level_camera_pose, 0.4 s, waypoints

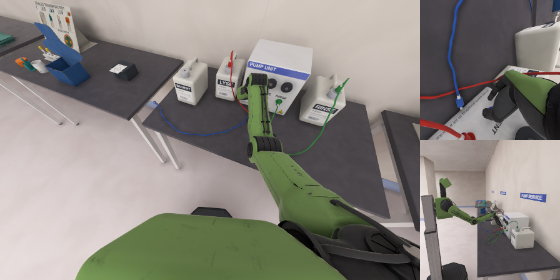R 221 535 611, 60 64 48, -80 48 37, 11, tips 15 28 124, 15 65 125, 6 44 75, -10 40 66. Base. Head 4 58. Camera 627, 0 85 53, 100 0 0
R555634403560564548420548537011t500500500i500500500m500500500r500500500 B500500500 E500500

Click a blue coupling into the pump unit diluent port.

R555634401560564548420548537011
